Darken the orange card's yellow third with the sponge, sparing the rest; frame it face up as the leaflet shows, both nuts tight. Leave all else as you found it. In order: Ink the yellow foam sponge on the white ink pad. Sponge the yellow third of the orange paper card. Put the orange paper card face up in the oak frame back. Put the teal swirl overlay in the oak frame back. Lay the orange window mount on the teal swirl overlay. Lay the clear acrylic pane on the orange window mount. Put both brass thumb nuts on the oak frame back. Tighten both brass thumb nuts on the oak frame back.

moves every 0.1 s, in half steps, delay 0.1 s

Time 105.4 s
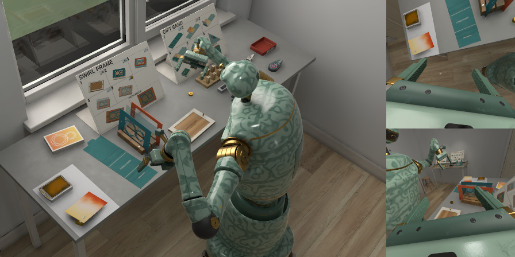C545 R529826659473507404404489527110e603864704 L496832518461590518587530540110e543819452

hold
R498498494502500498500
R493494485504502496460
R486490469510506495460
R478486452517508491470 L502498498
R469482435521510486500
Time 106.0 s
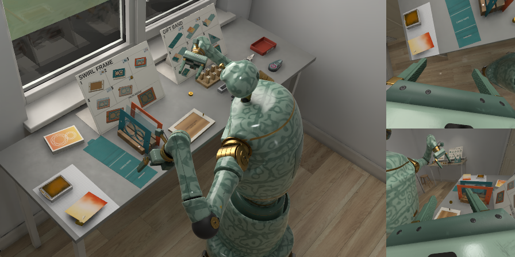C545 R526824652470516406405492529050e599861706 L496832518461590518587530540110e543819452

R462480425525514484500
R460478421527516484500
R460476421527514482500e408444499
R458480421527514484500e401442488
R456488420525514484500e401438478
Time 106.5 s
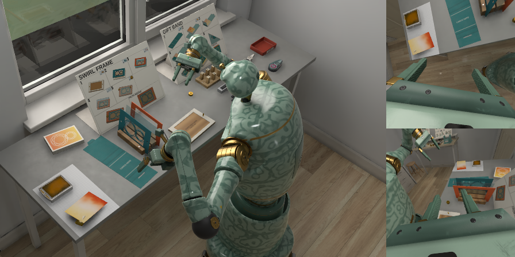C545 R515819631464543417408498539050e576847706 L496832518461590517587530540110e543819452

R452498422525514486500e404440469
R446510424523514486500
R442520423521512488500
R437526425521510488500
R437528425521510488500
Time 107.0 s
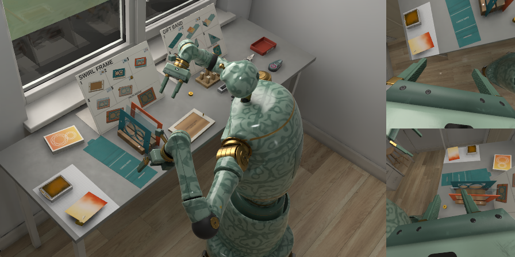C545 R500823610463564433412500548050e553833693 L496832518461590517587530540110e543819452

R437530425519512489500
R441528429519512489500
R448524440517510491500
R461518453513506493500
R474512468508504497500
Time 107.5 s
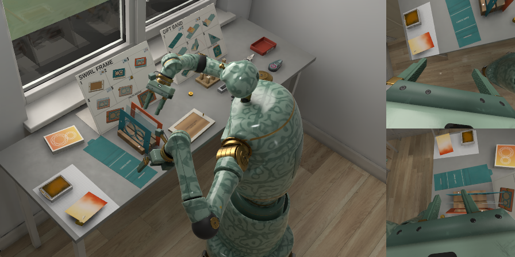C545 R486830592466577447416500555050e539822675 L496832518461590518587530540110e543819452

R487506483504504498500
hold
R500500500
hold
hold
B500502500
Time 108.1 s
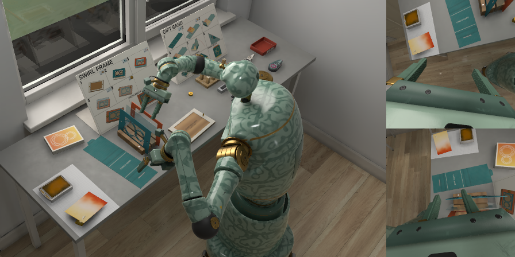C545 R484831590465579449417500556050e537821672 L496832518461590518587530540110e543819452

B500506498
B500512496
B500519495
B499525493
B499530491
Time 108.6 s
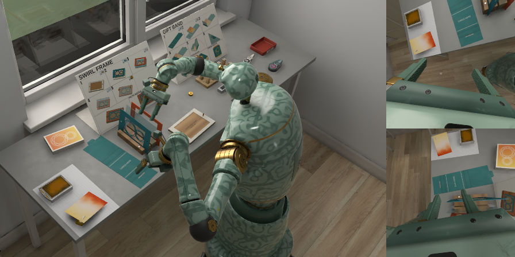C545 R482831586465579449418500557050e537821666 L493832514461590518587530539110e539819446

B500536490
B500541488
B499546487
B499550486
B500553485
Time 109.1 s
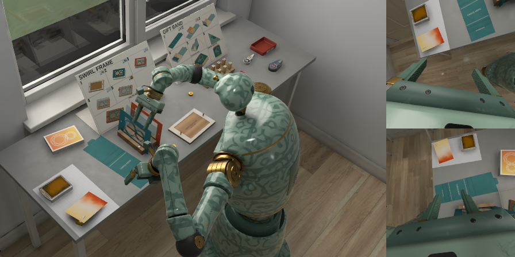C545 R476831571462579451421500561050e534821648 L484832499462590520589530535110e526819428

L500500500 B500556484
B499558483
B499560483
B500561483
B500561483
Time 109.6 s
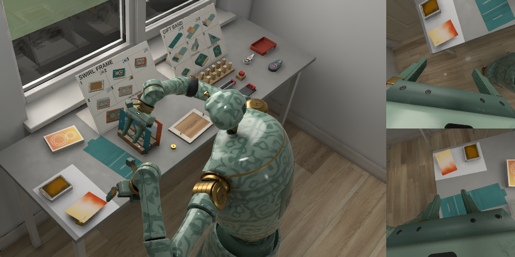C545 R466831551459579453425500566050e528821624 L469832478463590522591530529110e506819404

B499560483
B499559483
B500557484
B500555485
B499552485
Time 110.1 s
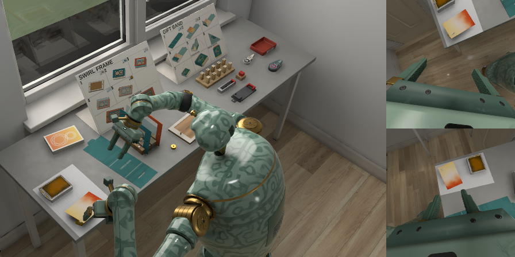C545 R455831530457579456429500570050e521821600 L453832457464590525592530524110e486819382

B499548486
B500544488
B500539489
B499534490
B499528492
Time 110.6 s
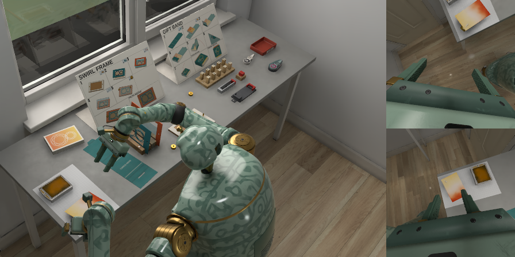C545 R445831516455579458432500574050e515821582 L440832443466590526594530519110e470819367

B500522494
B500516495
B500510497
hold
hold
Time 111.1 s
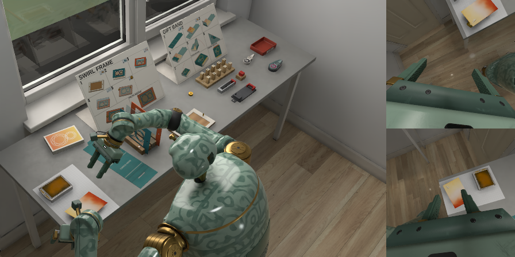C545 R441831510454579459434500575050e513821577 L435832437466590527594530517110e465819362

hold
hold
L500500496
R502506502 L501504488502500498500
R502516504 L502510474504500496460
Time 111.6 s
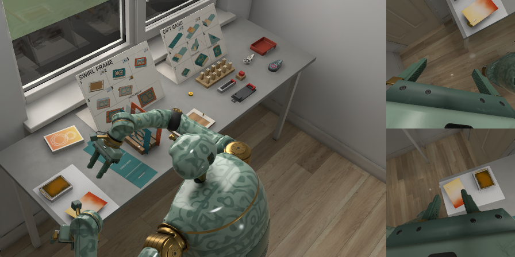C545 R441831510454579459434500575050e513822577 L435832437466590527594530517110e465821362

R502530504 L500520450510500495460
R502542506 L499530432515498491460
R503554510 L496544425517500487482
R503560514 L495554433519502485500
R501564512 L491558463521506486500
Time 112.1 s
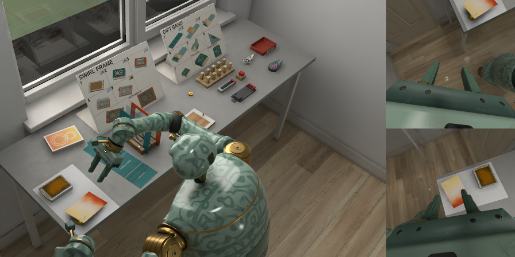C545 R441842513454579459434500575050e516830580 L434841422474588539596520520052e482842357

R499564510 L488560495521508486500
R497564510 L487556533517510487500
R497562508 L491548566515512489500
R496558506 L493538590513512491500
R496550504 L496532602513512493500
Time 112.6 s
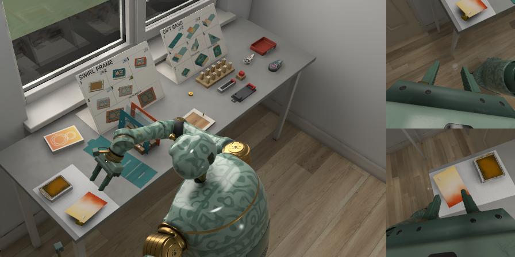C545 R441860515454579459434500575050e520840580 L432855429489582556599505513052e482849360

R498534504 L500528608510512497500
R498520504 L502524610508510499500
R500508502 L502518606508510499500e436470527
L502514602506510500500e434462529
L503510592506508500500e437468535
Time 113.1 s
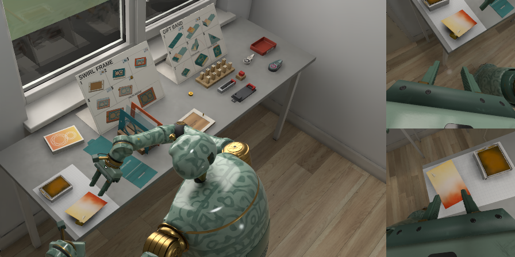C545 R440867516454579459434500575050e521843580 L431863458499578562600500502052e465842366

L504510583506508500500e446506550
L502510582506508500500e453546569
L503510587506508500500e456558581
L505510587504508500500
L503506566502506500500
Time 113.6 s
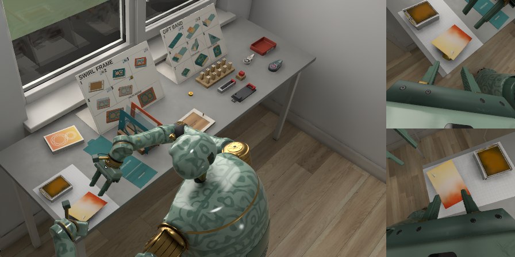C545 R440867516454579459434500575050e521843580 L431866482504576565600500493052e451850384

L503502540502504500500
L503500518
hold
hold
hold
